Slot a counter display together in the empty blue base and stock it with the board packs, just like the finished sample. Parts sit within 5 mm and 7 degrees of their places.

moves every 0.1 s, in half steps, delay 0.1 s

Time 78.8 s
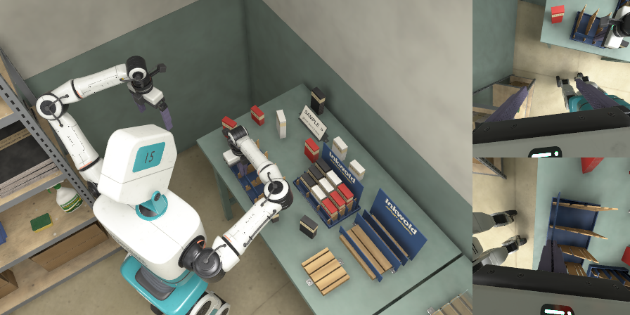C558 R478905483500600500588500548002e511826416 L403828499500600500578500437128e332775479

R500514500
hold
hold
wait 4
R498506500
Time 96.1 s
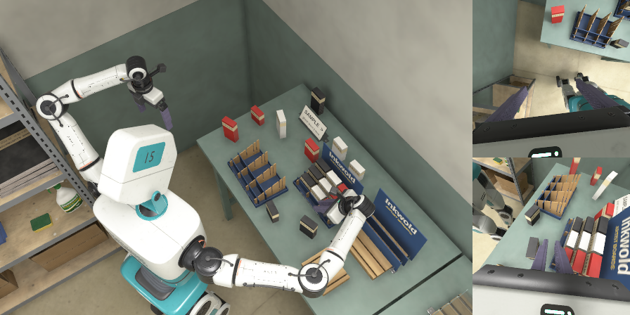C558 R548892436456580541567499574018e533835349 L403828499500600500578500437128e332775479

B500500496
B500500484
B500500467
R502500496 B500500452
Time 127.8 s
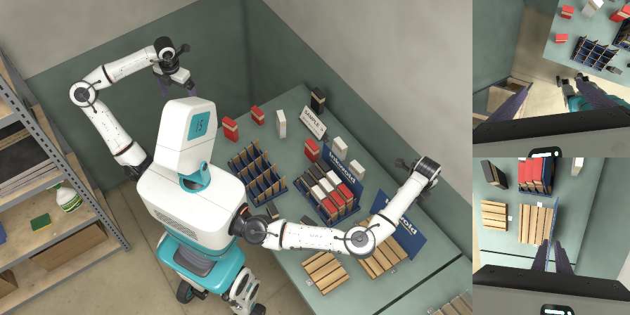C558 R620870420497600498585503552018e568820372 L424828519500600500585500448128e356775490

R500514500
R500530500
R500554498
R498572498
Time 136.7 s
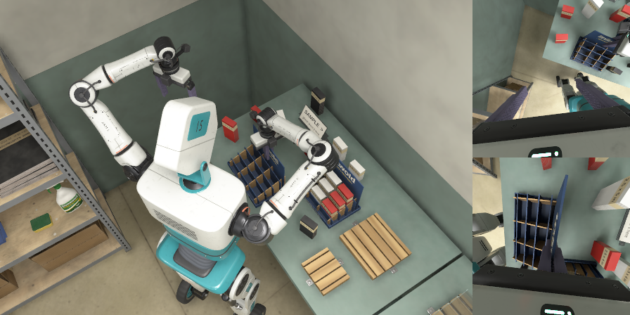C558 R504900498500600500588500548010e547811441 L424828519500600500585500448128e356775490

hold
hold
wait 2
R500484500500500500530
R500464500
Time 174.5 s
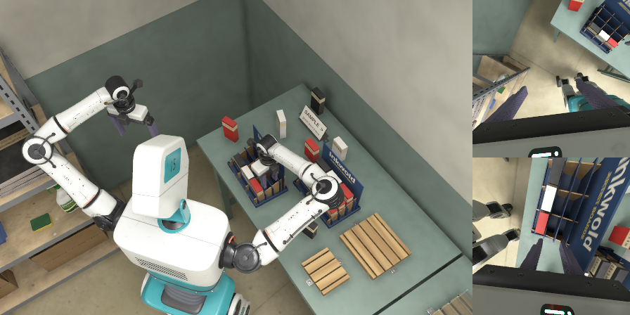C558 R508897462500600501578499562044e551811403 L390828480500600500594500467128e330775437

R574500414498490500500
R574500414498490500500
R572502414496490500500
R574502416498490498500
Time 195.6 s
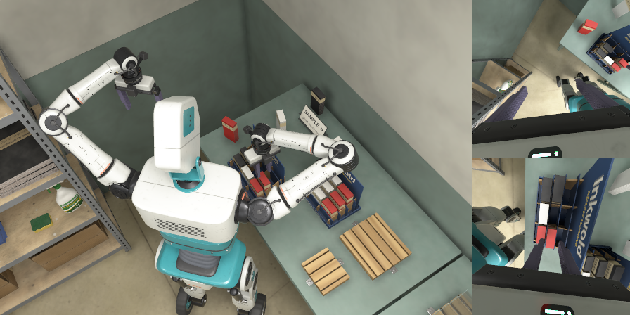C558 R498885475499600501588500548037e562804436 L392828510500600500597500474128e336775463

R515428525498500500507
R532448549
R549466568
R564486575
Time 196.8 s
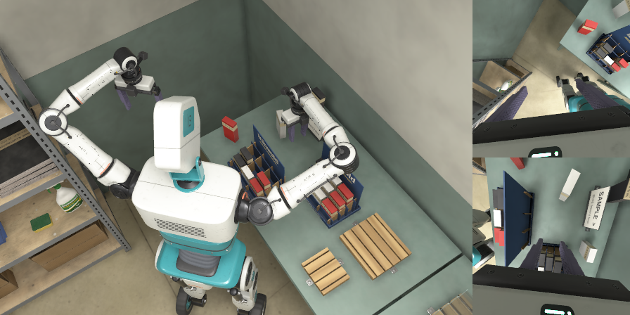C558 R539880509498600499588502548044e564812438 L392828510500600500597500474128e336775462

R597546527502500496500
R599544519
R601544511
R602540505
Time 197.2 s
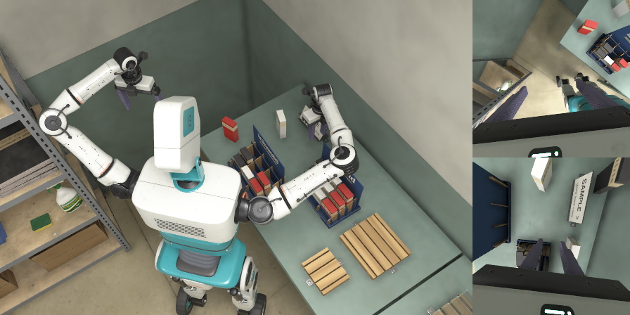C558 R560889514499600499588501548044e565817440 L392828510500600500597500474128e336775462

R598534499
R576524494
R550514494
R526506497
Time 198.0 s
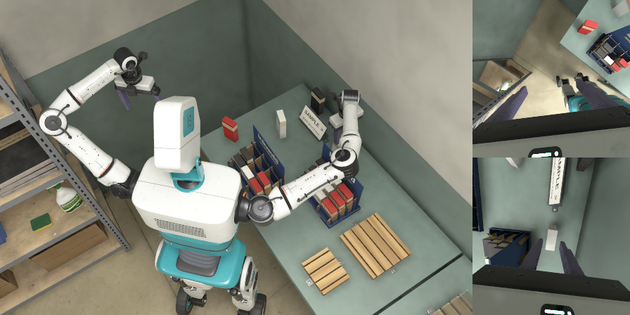C558 R580896514500600500588500548044e566822440 L392828510500600500597500474128e336775462

R500528502
R500538502
R500542500
R500536500
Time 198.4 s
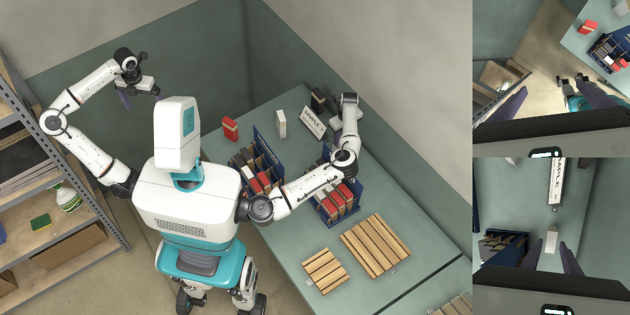C558 R580903514500600500588500548044e566825441 L392828510500600500597500474128e336775462

R500526500
hold
R500504500
R500500500502500500460
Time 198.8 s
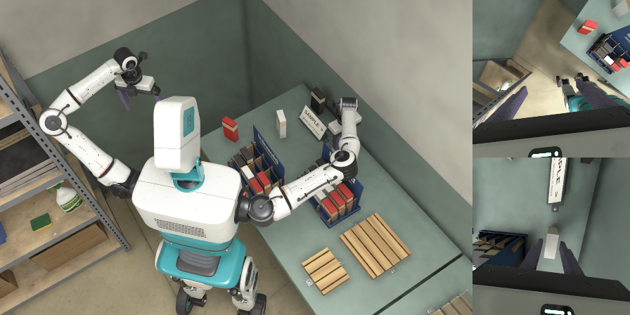C558 R580907514500600500588500548044e566826442 L392828510500600500597500474128e336775462

R500500500500500500460
R500498500500500500460
hold
R500500500500500500473
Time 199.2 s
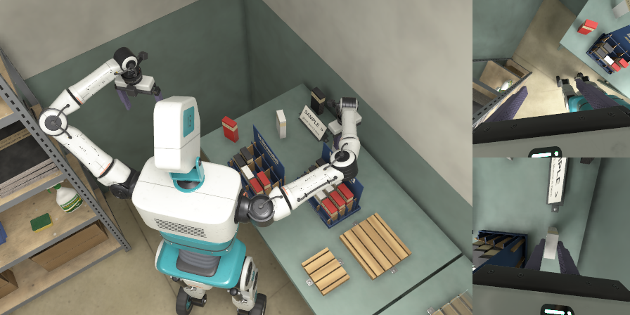C558 R580907514500600500588500548027e566826441 L392828510500600500597500474128e336775462

hold
hold
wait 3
R500482500e498484498
R498464502
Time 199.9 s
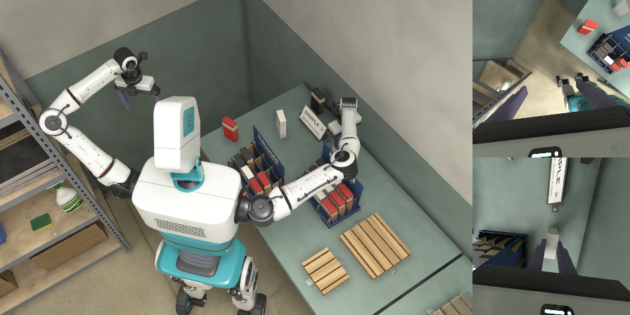C558 R580906514500600500588500548027e566825441 L392828510500600500597500474128e336775462

R484446507
R467438512
R443430517
R425428520
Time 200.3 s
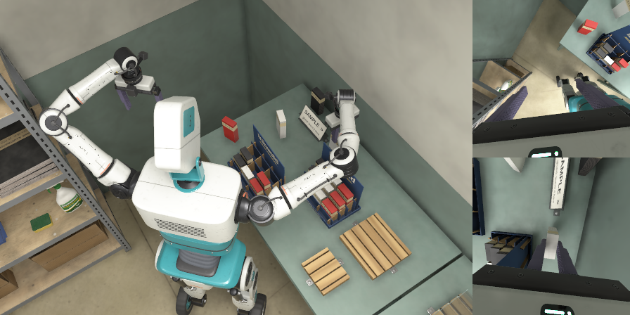C558 R573893516500600500588500548027e564819442 L392828510500600500597500474128e336775462

R415430516
R410432510
R410434504
R410434500
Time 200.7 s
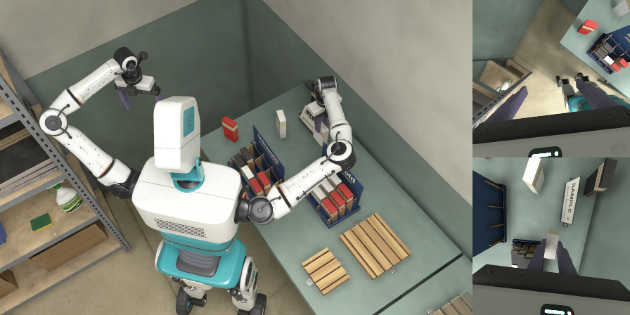C558 R554878519501600500588499548027e561812443 L392828510500600500597500474128e336775463

R408436494e482460507
R407438490
R407440484
R407442478
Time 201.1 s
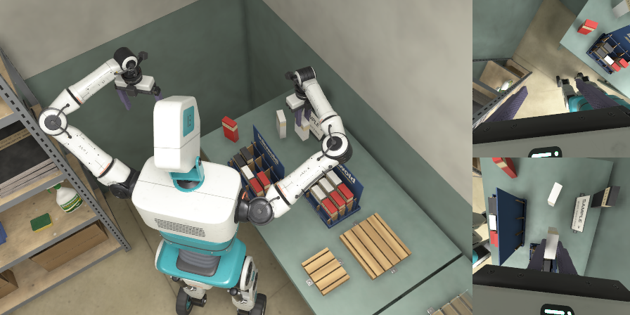C558 R534865516500600500588499548027e557804445 L392828510500600500597500474128e336775463

R407446472
R404452467
R406458458e478464499
R406466450
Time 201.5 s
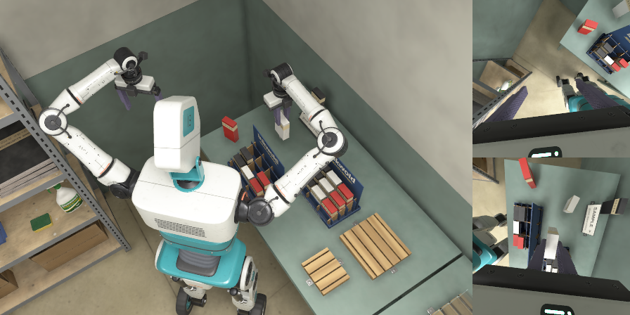C558 R513854509501600500588499548027e553797446 L392828510500600500597500475128e336775463

R407482444
R413502440
R427528441
R441554449
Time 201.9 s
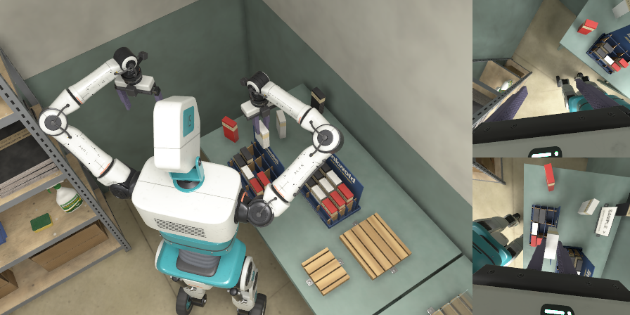C558 R495854496501600501588499548027e550793445 L392828510500600500597500474128e336775463

R462580462e504514508
R481592477e507522512
R492578490e507524514
R498554498e504518510
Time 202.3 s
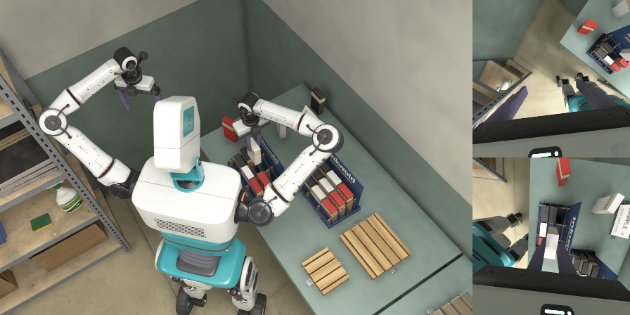C558 R490872490500600500588500548027e551796448 L392828510500600500597500474128e336775463

R500526500
R500508500
hold
hold
hold
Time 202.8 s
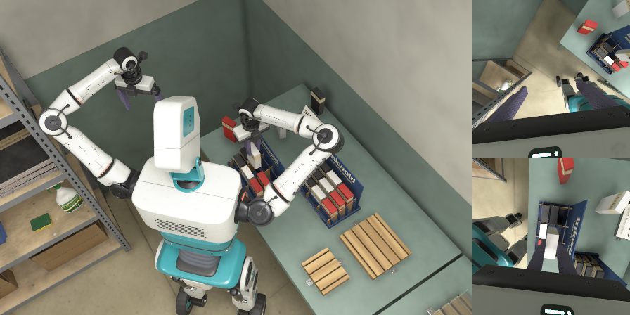C558 R490876490500600500588500548027e551798448 L392828510500600500597500474128e336775462

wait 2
R500522500
R500548498
R498558498
R500554500
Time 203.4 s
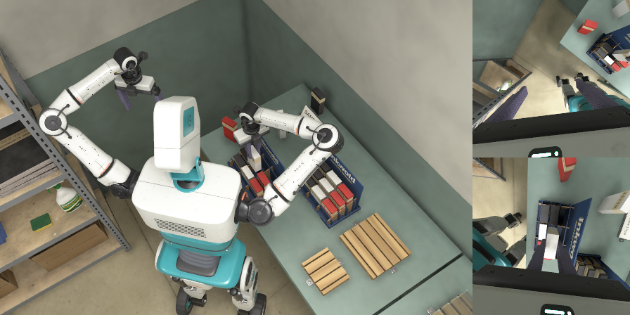C558 R489884490500600500588500548027e552801451 L392828510500600500597500474128e336775462

R502546500
R502540500
R500536500
R500536500
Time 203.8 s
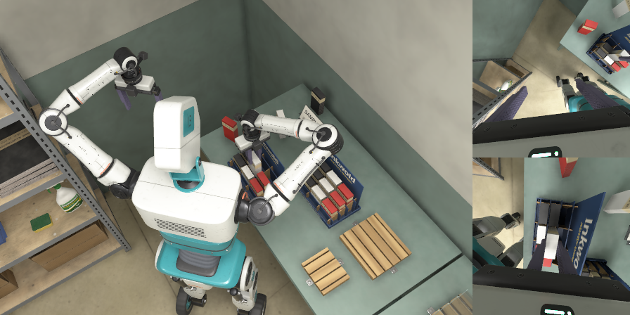C558 R490893490500600500588500548027e552805453 L392828510500600500597500474128e336775462

R500538500
R500538500e496510510
R500538500
R498536500
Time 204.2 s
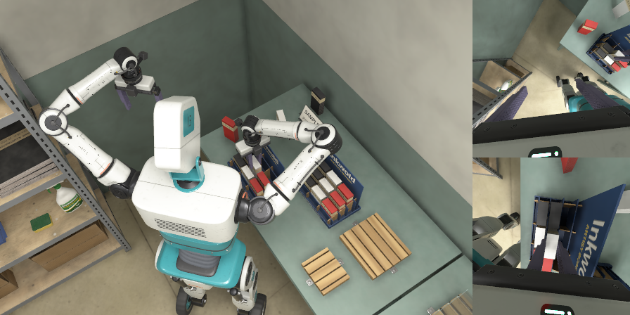C558 R490902490500600500588500548027e551808456 L392828510500600500597500474128e336775462

R500528500
R500518500
R500508500
hold
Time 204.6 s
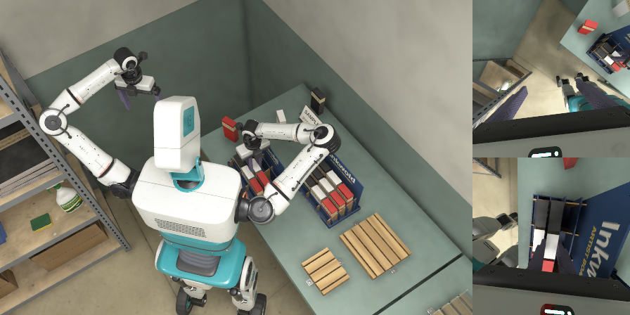C558 R490906490500600500588500548027e551810457 L392828510500600500597500474128e336775463

hold
R500500500500500500510
hold
hold
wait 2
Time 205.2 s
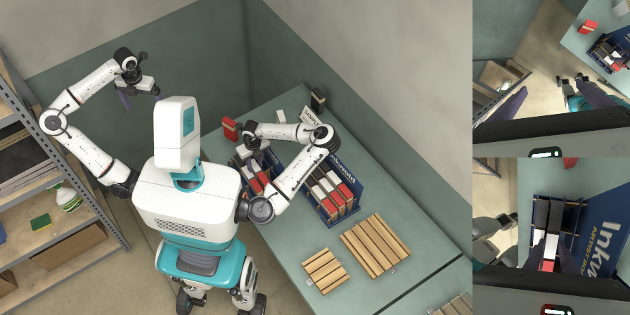C558 R490906490500600500588500548037e551811457 L392828510500600500597500474128e336775463

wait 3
R500484500
R500466500
R500450502
R496444508500498500500
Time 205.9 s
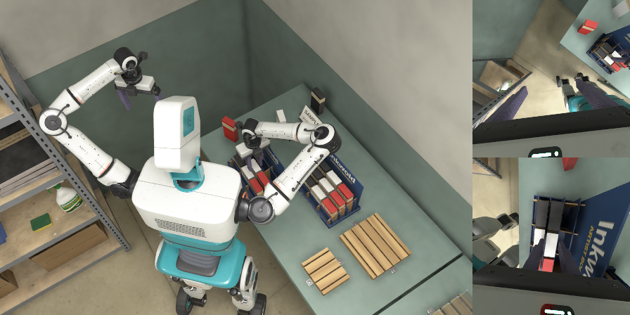C558 R490902490500600500588500548037e551808455 L392828510500600500597500474128e336775463

R486452533500494500500
R473466559500488500500
R460478580498484500500
R454488592500482500507e435502557
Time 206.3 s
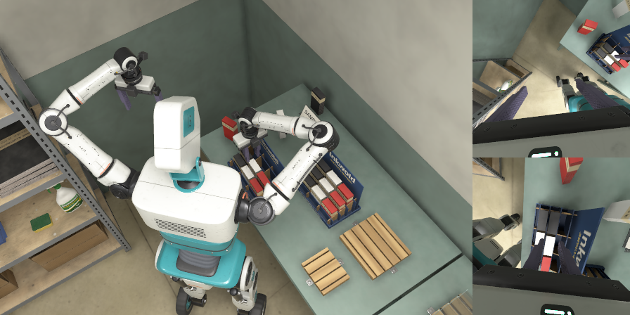C558 R485892499500600500584500554037e545806461 L392828510500600500597500474128e336775463

R455494596500482500500
R455496598502480500500
R453498598502480500500
R455500598502480500500
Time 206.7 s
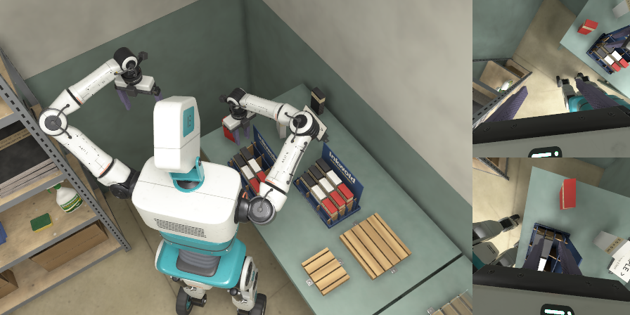C558 R475890520500600499576501565044e528810473 L392828510500600500597500474128e336775462

R455500598502482500500
R456500594504482500500
R465498572504486500500
R478498549502490500500
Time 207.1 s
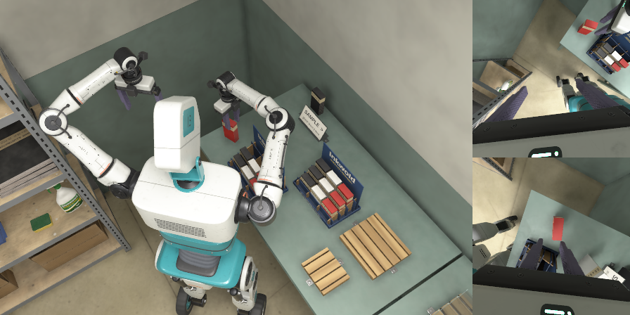C558 R465890540500600499566501575044e508817481 L392828510500600500597500474128e336775462

R491498526
hold
hold
hold
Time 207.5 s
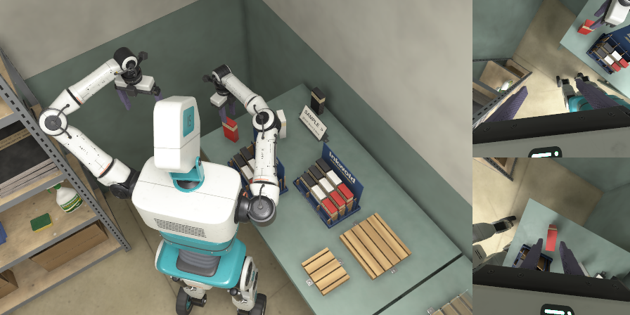C558 R463890544500600499564501577044e504818482 L392828510500600500597500474128e336775462

R500514500502500500500
R500530500504498500500
R502540500
R502542502
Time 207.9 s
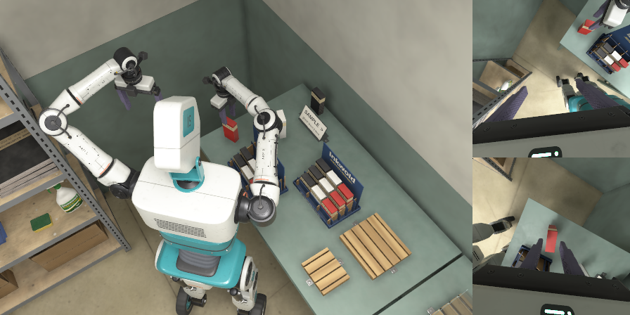C558 R463894544500600501563499577044e506820482 L392828510500600500597500474128e336775463

R500536500
R500526502
R500514500
R500504500
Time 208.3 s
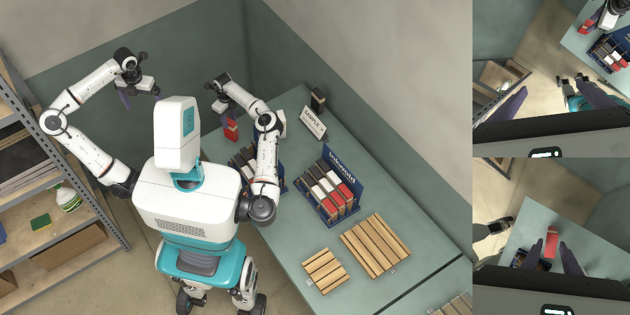C558 R463901545500600501563499577044e506823483 L392828510500600500597500474128e336775463

hold
R500500500500500498460
R500500500500500500460
R500500500500500500460
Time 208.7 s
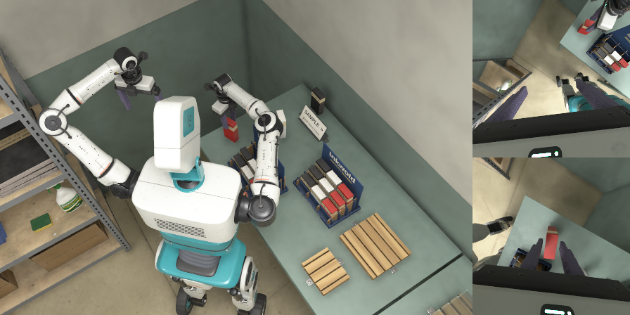C558 R463901545501600501563499577044e505823483 L392828510500600500597500474128e336775462

hold
hold
R500500500500500500472
hold
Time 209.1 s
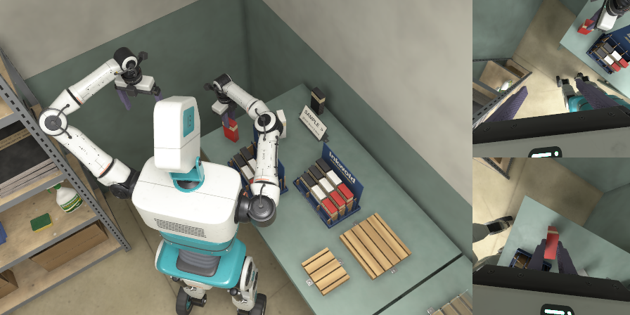C558 R463901545500600501563499577027e505823483 L392828510500600500597500474128e336775462

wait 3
R500484500
R500464500
R504438496
R507420488500502500500
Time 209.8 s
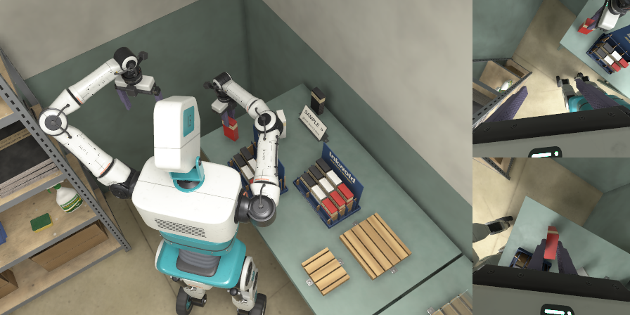C558 R463896544500600501563499577027e506820482 L392828510500600500597500474128e336775462

R517410473500506500500
R526414457500508500500e549436474
R537424440500510500500
R544440426500512498500
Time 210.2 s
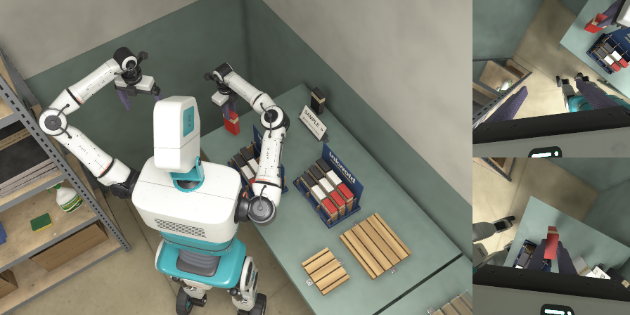C558 R468878538500600502567498575027e517806476 L392828510500600500597500474128e336775463

R550456417498512498500
R552468413498514500500
R554478411498516500500
R556486409498516498500
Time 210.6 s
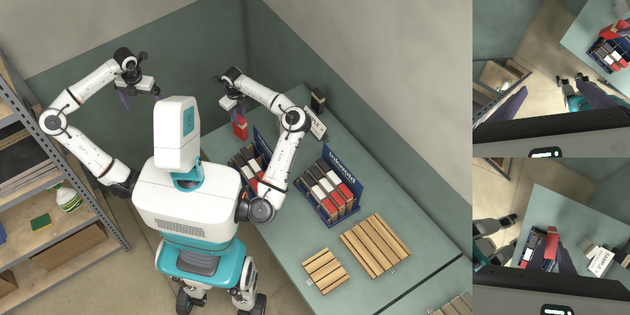C558 R479869520501600503574497567027e535799465 L392828510500600500597500474128e336775463

R556494409498514498500
R556498409498514498500e567488429
R558502409498516498500e562492425
R556502409498516498500
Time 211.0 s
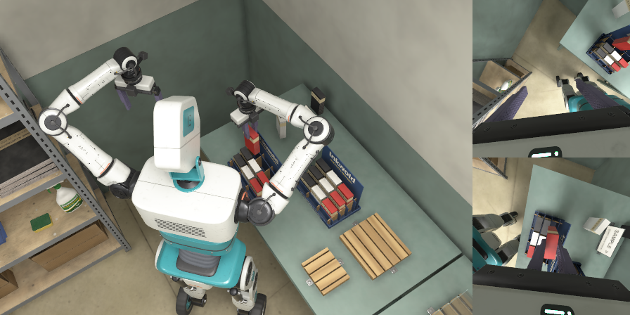C558 R491867501503600503581496559027e550796449 L392828510500600500597500474128e336775463

R554502409498514498500
R552504415500514498500
R541506434500512500500
R526506457498508500500
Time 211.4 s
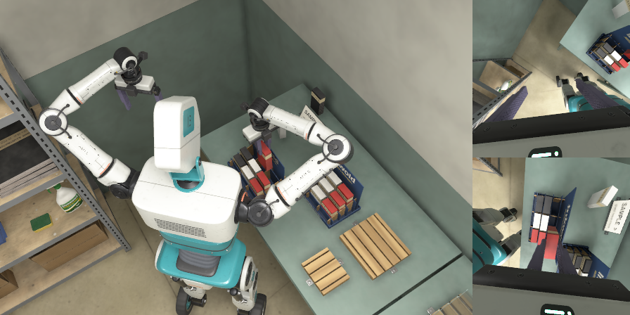C558 R503868482504600504586495550027e561800433 L392828510500600500597500474128e336775463

R513504479
hold
hold
hold
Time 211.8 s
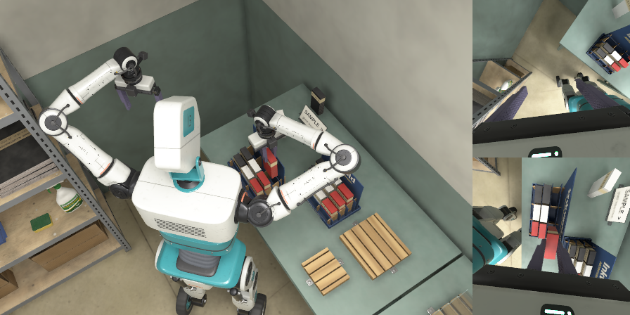C558 R505869478504600503588495548027e563801431 L392828510500600500597500474128e336775463

hold
hold
hold
R498516500
R498534500
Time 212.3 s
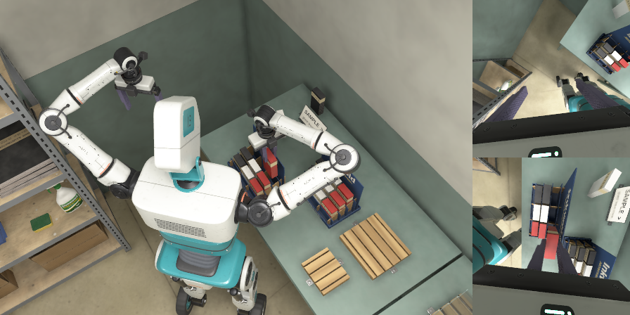C558 R505870478504600503588495548027e563801432 L392828510500600500597500474128e336775462

R500542500
R500540500e502508506
R502538500
R502536502
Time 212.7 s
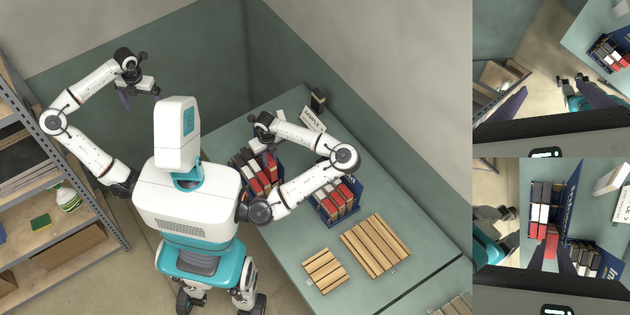C558 R505879478504600503588495548027e563803433 L392828510500600500597500474128e336775463

R500542500
R500546500
R500548500
R502550500
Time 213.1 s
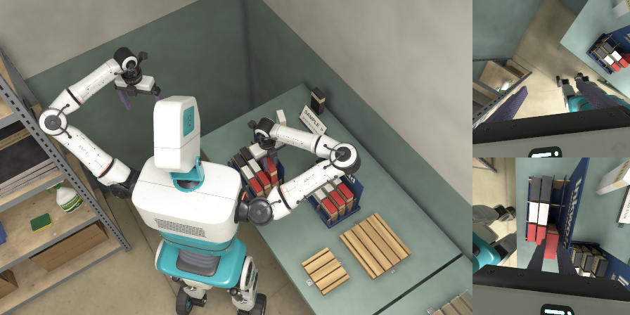C558 R505889479504600503588495548027e564808436 L392828510500600500597500474128e336775463

R500550500e499514512
R500546500
R500534500
R500520498
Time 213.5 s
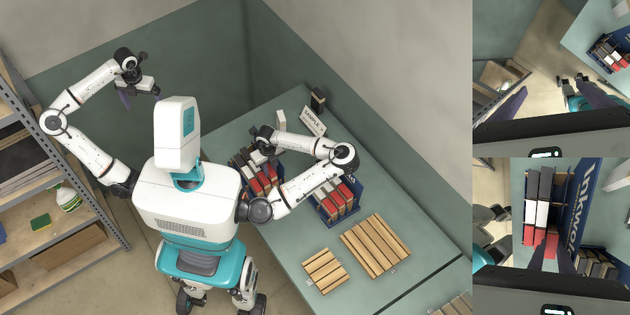C558 R505899479504600503588495548027e564811438 L392828510500600500597500474128e336775462

R500508500
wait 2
R500500500500500500510
R500500500500500500506
hold
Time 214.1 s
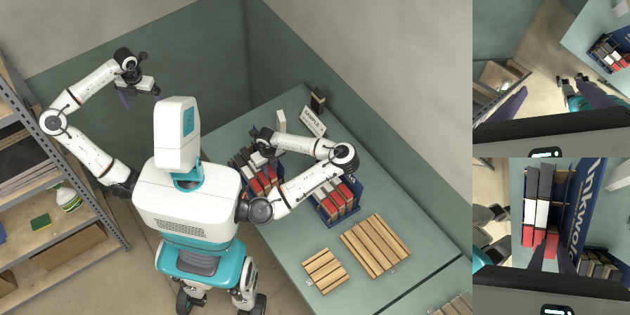C558 R505900479504600502588496548027e564812439 L392828510500600500597500474128e336775462

hold
hold
hold
hold
